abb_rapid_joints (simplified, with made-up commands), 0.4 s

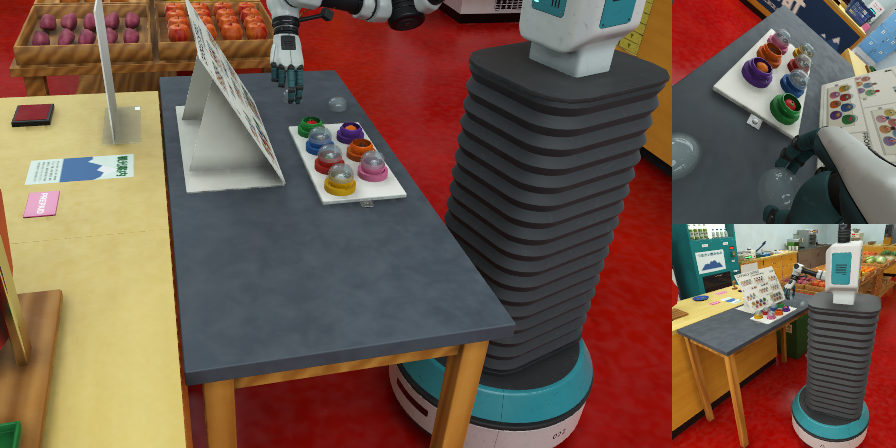R joints 16 51 91 84 -88 -62, 437 -410 865, 1 0 -100, 39 92 0, 39, tips 15 21 124, 24 74 125, 6 76 125, -10 40 63, -21 39 57. Torso joints 341. Base. Camera 1139 908 1463, -45 -70 -55, -86 51 5
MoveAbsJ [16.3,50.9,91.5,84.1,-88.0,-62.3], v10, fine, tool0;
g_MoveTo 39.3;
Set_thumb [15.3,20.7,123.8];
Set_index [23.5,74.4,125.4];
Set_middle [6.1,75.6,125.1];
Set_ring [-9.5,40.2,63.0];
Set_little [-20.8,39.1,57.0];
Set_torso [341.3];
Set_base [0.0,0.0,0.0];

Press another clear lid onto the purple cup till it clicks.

MoveAbsJ [12.1,49.0,111.0,81.1,-87.4,-45.2], v300, fine, tool0;
g_MoveTo 22.4;
Set_thumb [19.2,61.0,107.9];
Set_index [21.6,50.5,118.4];
Set_middle [5.1,51.8,117.1];
Set_ring [-9.5,40.2,59.4];
Set_little [-20.5,39.6,53.4];
